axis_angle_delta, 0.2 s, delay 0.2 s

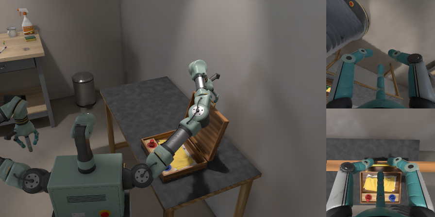R 518 -612 342, 14 -41 -90, -97 12 -21, 36, tips 0 -26 146, 23 13 147, -21 12 147. L 332 338 218, 0 0 -100, 9 100 0, 42, tips 0 29 147, 25 -15 147, -25 -14 147. Base. Camera -828 -201 1217, 82 -9 -56, -9 -100 3

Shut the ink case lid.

right position: 0.0 -0.4 -0.4; rotation: 0.96 -0.16 0.22 0.4; gripper: 3.4; thumb: 0.0 0.2 0.0; index: -0.1 0.0 0.0; middle: 0.0 0.0 0.0
left position: 0.0 -0.2 0.1; rotation: 0.99 0.13 -0.08 0.1; thumb: 0.0 0.0 0.0; index: 0.0 0.0 0.0; middle: 0.1 0.0 0.0
base: 0.0 0.0 0.0
